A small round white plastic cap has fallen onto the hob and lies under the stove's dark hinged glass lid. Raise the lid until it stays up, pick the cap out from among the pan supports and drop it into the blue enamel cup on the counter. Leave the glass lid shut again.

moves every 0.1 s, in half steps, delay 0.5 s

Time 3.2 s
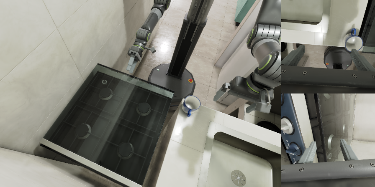C560 R490670382467546418482411457056e537631494 L590626313500600500407500537110e624597374

hold
R501496504
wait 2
R499500498
R493506488
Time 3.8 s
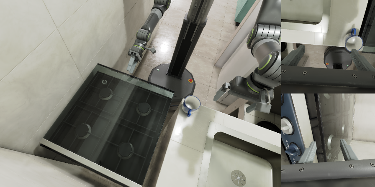C560 R490670382466546418483411458056e538631494 L590626313500600500407500537110e624597374

R489510474
R485510465
R485504465
R492486477
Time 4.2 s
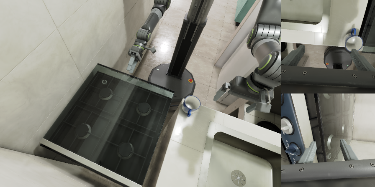C560 R490670382466546418483411458056e538631494 L591626313500600500407500537110e624597374

R497468491
R498442494496500501497
R497424491494500502500
R495410485494500502500
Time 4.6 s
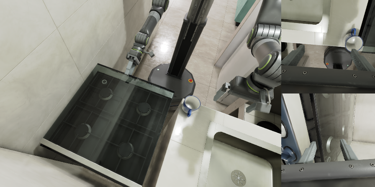C560 R487672375466546418483411458056e533632487 L590627313500600500407500537110e624597374

R492396477494498502500
R489388470
R485388465
R483390459
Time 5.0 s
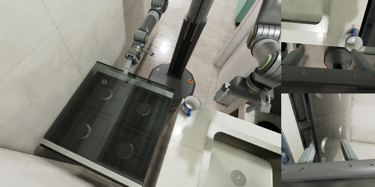C560 R486663374467546418483411457058e533632487 L590626314500600500407500537110e624597374

R482392456496500501500
R482396451
R481396449498498501500
R479400448
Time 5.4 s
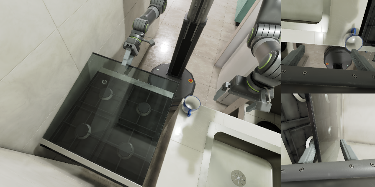C560 R485642370467546418483411457057e529631482 L591626314500600500407500537110e624596374

R478404446500500500500
R477408442
R477408438500500500500
R476414434502502499500
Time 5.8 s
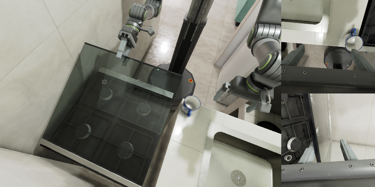C560 R481618360468547418483412457056e518628468 L590626313500600500407500537110e624596374

R473418431
R471420427501500502500
R471426426
R470430424498502501500
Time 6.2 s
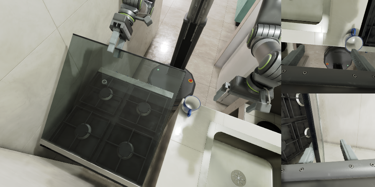C560 R475599347468549419482413455056e506619451 L590626313500600500407500537110e624597374

R469432422498502501500
R469436420
R469440420496500501500
R469444420492502503500
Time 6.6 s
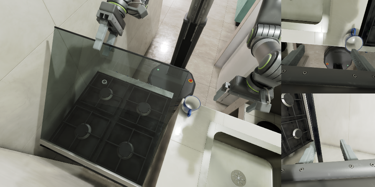C560 R470585333468550420482414453055e497604433 L590626313500600500407500537110e624597374

R468448418489502506500
R469454420488502507500
R471462426486502507500
R478474444488502507500
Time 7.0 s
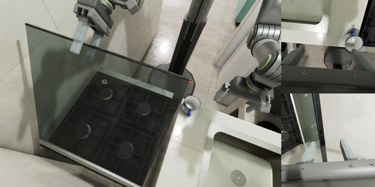C560 R462570313467549419481413455055e494586419 L590626313500600500407500537110e624597374

R485484465491500505500
R494490483492500503500
R499494496
R501496502
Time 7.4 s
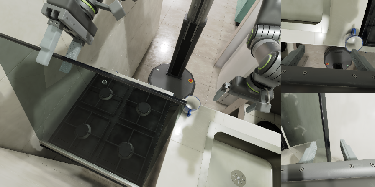C560 R455561295463540416485408463055e495566408 L590626313500600500407500537110e624597374

hold
hold
R505494513
R508490523
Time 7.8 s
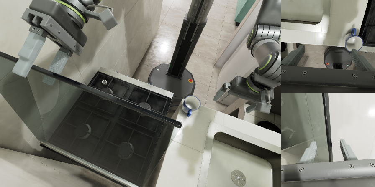C560 R453559290463536415486407466055e496558406 L590626313500600500407500537110e624597374

R516486539
R522482554
R520486572502504493500
R516496586505508483497
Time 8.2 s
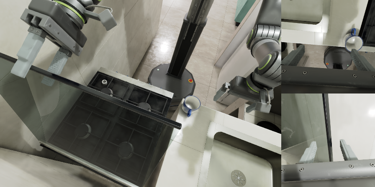C560 R453559291463536415486407467055e496559406 L590627313500600500407500537110e624597374

R513524587508512476500
R511552581513516472500
R507576572518518472500
R502590563518518474500
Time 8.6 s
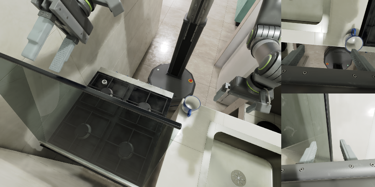C560 R457556301462537415484407466055e494571411 L590626313500600500407500537110e624597374

R497600556519516476496
R496602553519514476495
R495602551517514477500
R493602551515512477500
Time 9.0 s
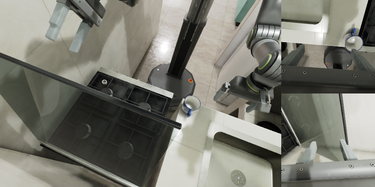C560 R459566319462552423463415462052e491583418 L590626313500600500407500537110e624597374

R493600551515510477500
R496598553516510479497
R499598556514512480500
R500596558514514480500
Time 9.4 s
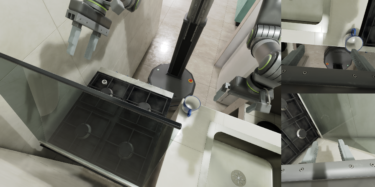C560 R458592332465570437442431456047e491592425 L590626313500600500407500537110e624597374

R502594557514516480500
R504596558514516480500
R504596558515516482500
R505596556517518481500
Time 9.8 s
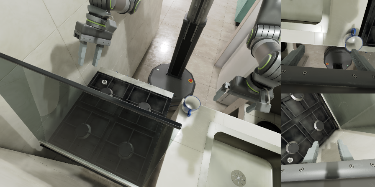C560 R456614343472581448428447455044e490600434 L590626313500600500407500537110e624597374

R505596556518518480500
R502594557518516479500
R495592557517516477500
R492590558514514476500
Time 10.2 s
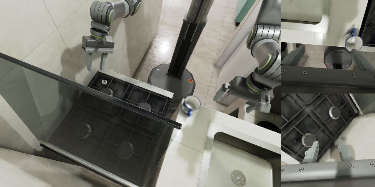C560 R457633354478589459417461459044e491607443 L590626313500600500407500537110e624597374

R486582556509512473500
R482572549506510475500
R489554529503506484500
R497538510502502493500
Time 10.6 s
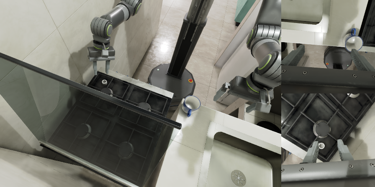C560 R457655366489596474408481467044e490610448 L590626313500600500407500537110e624597374

R504518499
hold
hold
hold
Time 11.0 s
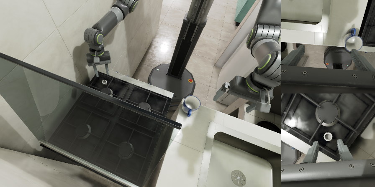C560 R453671376505598479404499473044e486609451 L590626313500600500407500537110e624597374

hold
hold
hold
hold
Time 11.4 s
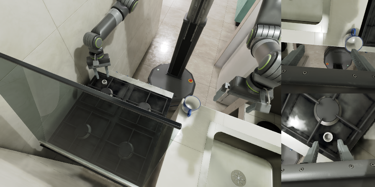C560 R453674375506598480404500473044e487609450 L590626313500600500407500537110e624597374

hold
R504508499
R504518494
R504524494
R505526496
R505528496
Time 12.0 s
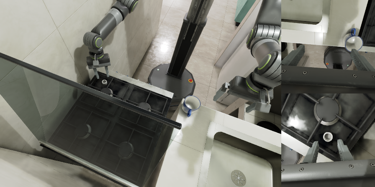C560 R453674375506598480404500473044e487609450 L590626313500600500407500537110e624597374

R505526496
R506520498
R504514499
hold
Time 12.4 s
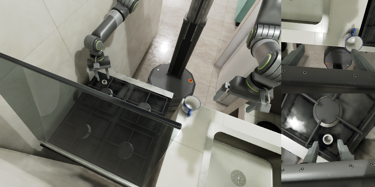C560 R454680374506598480404500473044e488608446 L590626313500600500407500537110e624597374

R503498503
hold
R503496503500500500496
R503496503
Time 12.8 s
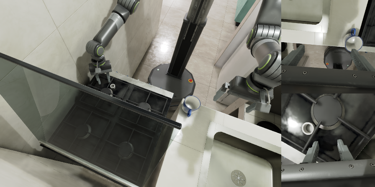C560 R454685372506598480404500473044e489605442 L590626313500600500407500537110e624597374

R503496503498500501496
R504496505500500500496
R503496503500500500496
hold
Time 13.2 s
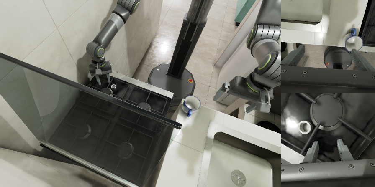C560 R454685372506598480404500473044e489605442 L590626313500600500407500537110e624597374

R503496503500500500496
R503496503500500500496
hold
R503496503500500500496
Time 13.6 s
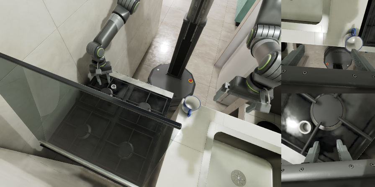C560 R454685372506598480404500473038e489605442 L590626313500600500407500537110e624597374

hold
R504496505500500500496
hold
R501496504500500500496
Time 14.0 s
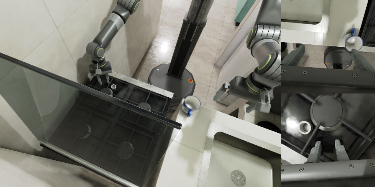C560 R454685372506598480404500473028e489605442 L590626313500600500407500537110e624597374

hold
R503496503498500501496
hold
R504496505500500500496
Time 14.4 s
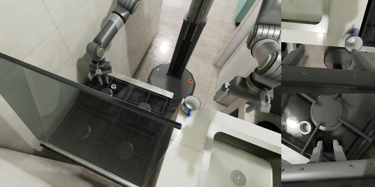C560 R454685372506598480404500473020e489605442 L590626313500600500407500537110e624597374

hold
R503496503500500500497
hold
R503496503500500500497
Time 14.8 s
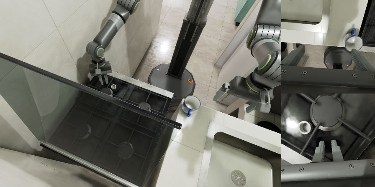C560 R454685372506598479404500473016e489605442 L590626313500600500407500537110e624597374

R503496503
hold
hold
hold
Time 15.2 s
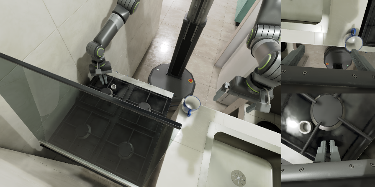C560 R454685372506598479404500473008e489605442 L590626313500600500407500537110e624597374

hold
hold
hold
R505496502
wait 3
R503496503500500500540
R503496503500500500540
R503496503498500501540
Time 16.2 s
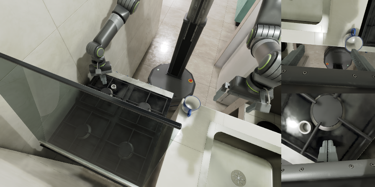C560 R454685372506598479404500473000e489605442 L590626313500600500407500537110e624597374

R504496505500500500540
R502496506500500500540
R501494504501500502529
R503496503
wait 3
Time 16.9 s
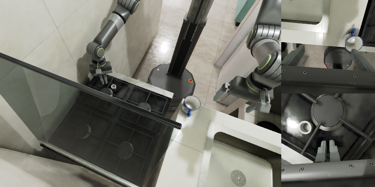C560 R454685372506598479404500473028e489605442 L590626313500600500407500537110e624597374

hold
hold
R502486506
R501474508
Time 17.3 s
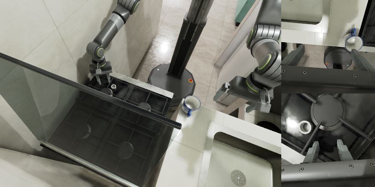C560 R454685372506598480404500473043e489605442 L590626313500600500407500537110e624597374

R500460513
R499452515497502499500
R498456513
R501468508500500500500
R501484504
R503494501
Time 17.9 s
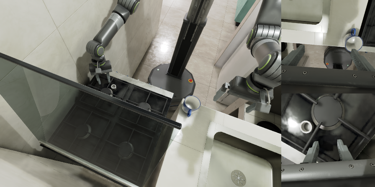C560 R454680373505598480404500473043e488608446 L590626313500600500407500537110e624597374

hold
hold
R503496503500496500500
R505494502501494502500
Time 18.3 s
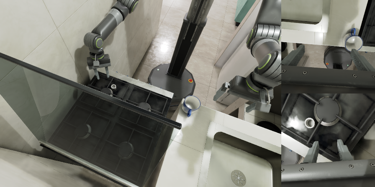C560 R453674375506598479404500474043e487609450 L590626313500600500407500537110e624597374

R508494499502490506500
R510494498505484507500
R514490497505478509500
R518488496506472511500
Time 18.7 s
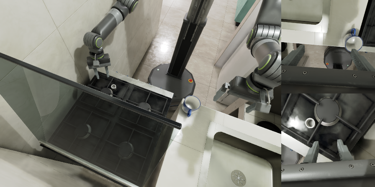C560 R454674375506598479404500473043e487609450 L590626313500600500407500537110e624597374

R519490495508468510500
R518490496509468512500
R519492495509468512500
R519492493509466512500
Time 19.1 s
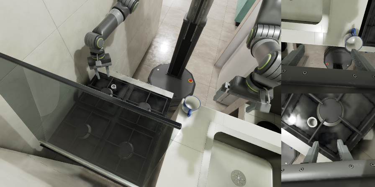C560 R455673374504598482407497464043e488609449 L590626313500600500407500537110e624597374

R517492494509466512500
R519494495507466512500
R518496496507468512500
R518498496509468512500
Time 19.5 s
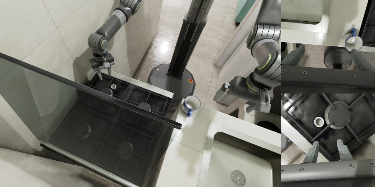C560 R458671373499599488419492442043e492610445 L590626313500600500407500537110e624597374

R517498494509466512500
R517500494509466512500
R517500494507468512500
R519500493507468512500
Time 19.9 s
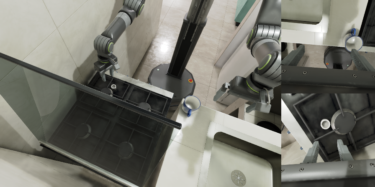C560 R463670371491599494440490421043e496611442 L590626313500600500407500537110e624597374

R517502494509466514500
R517504494509466512500
R517506494507468512500
R517506494507468512500
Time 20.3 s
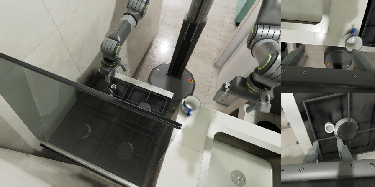C560 R465670369485599497460491409043e501611440 L590626313500600500407500537110e624597374

R513506495506472511500
R511504496505478509500
R508502497504484505500
R506500500501490504500
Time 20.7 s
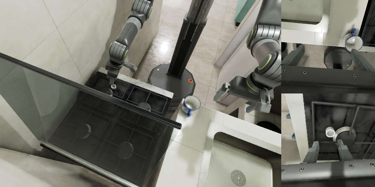C560 R469671367476597498486494401043e507613438 L590626313500600500407500537110e624597374

R503500501501494502500
R503500501
R501498502501498502500
hold
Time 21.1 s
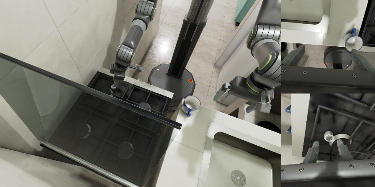C560 R472673366469595497507499400043e511614438 L591626313500600500407500537110e624597374

R501498502500500500500
hold
hold
R497508503
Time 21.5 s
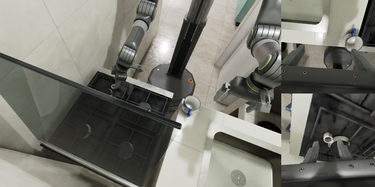C560 R472674365468595496511500401043e511614438 L590626313500600500407500537110e624597374

R492518503
R491524503
R491526503
R491526503
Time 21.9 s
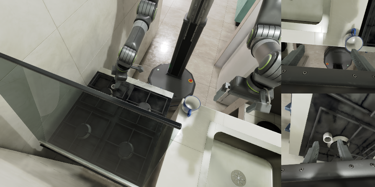C560 R472674365468595496511500401043e511614438 L590626313500600500407500537110e624597374

R492524501
R494520500
R496516501
R499508503
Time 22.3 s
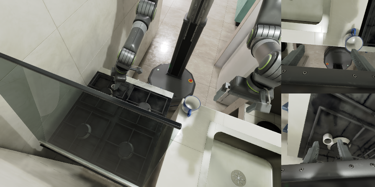C560 R470678365468595497511500401043e510612436 L590626313500600500407500537110e624597374

hold
hold
R502496506500500500496
hold
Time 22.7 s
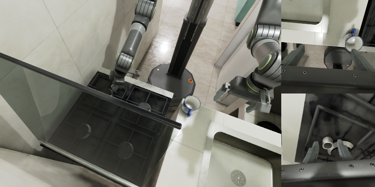C560 R468684365468595497510500401043e509610434 L590626313500600500407500537110e624597374

R501498504500500500496
R501498502498500501496
R501496502
R501496504500500500496
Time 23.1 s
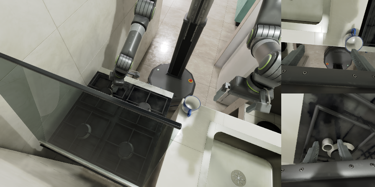C560 R468685365468595497511500401043e509610433 L590626313500600500407500537110e624597374

hold
R501496504500500500496
hold
R501498504500500500496
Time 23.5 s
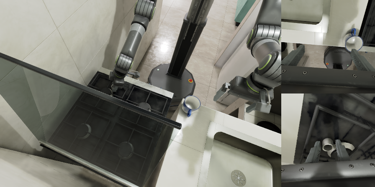C560 R468685365468595496510499401031e509610434 L590627313500600500407500537110e624597374

hold
R501498504500500500496
hold
R501498504500500500496
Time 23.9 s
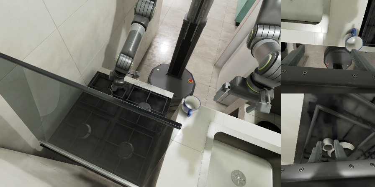C560 R468685365468595496510500401027e509610434 L590626313500600500407500537110e624597374

R501498504500500500505
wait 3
R506482504
R512466504
R518452504
R523444504
R533440497500504494500
R548440487499510485500
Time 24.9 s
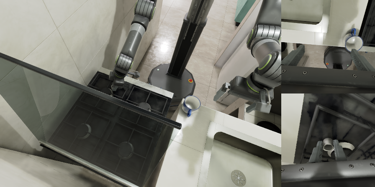C560 R468684365468595497510500401025e509611434 L590626313500600500407500537110e624597374

R567442473496514476500
R582446463495516470500
R591448458497514469500
R596452459498514471500
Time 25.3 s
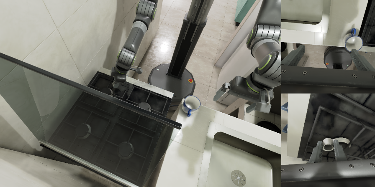C560 R474672365470595496509499400025e512614437 L590626313500600500407500537110e624597374

R598458460496512472500
R598460460495512474500
R598460460495512474500
R599460462495512474500
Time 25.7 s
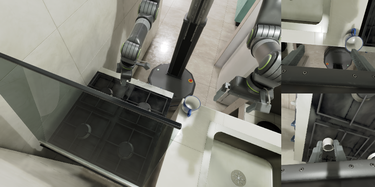C560 R488661358486599496499496400025e514609431 L590627313500600500407500537110e624597374

R600462464497512474500
R602464465497512474500
R605468466496512472500
R606474470496514472500
